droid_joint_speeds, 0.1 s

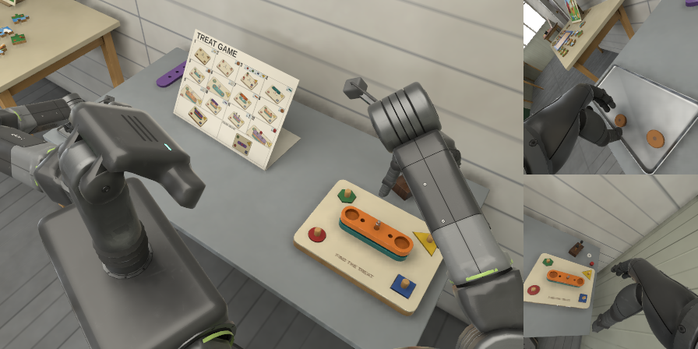R joints 115 34 -73 103 -99 101 -114, 454 -112 459, 0 0 -100, 100 0 0, 96, tips 15 -12 123, 21 106 124, 4 106 125, -13 107 122, -28 104 102. L joints 94 121 -122 88 46 -47 82, 99 773 45, 0 0 -100, -4 -100 0, 39, tips 15 -20 124, 23 -74 125, 6 -74 125, -10 -40 66, -21 -39 59. Torso joints 327. Base. Camera -32 -346 1010, 39 52 -76, 81 -59 1

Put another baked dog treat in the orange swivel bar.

[0.00, 0.01, 0.00, 0.00, 0.00, 0.00, 0.00, 0.00, 0.000, 0.000, 0.000, 0.000, 0.000, 0.000, 0.000, 0.000, 0.000, 0.000, 0.000, 0.000, 0.000, 0.000, 0.000, 0.09, -0.09, -0.22, -0.10, -0.07, 0.08, 0.17, 0.60, 0.000, 0.000, 0.000, 0.000, 0.000, 0.000, 0.000, 0.000, 0.000, 0.000, 0.000, 0.000, 0.000, 0.000, 0.000, 0.000, 0.000, 0.000, 0.00]
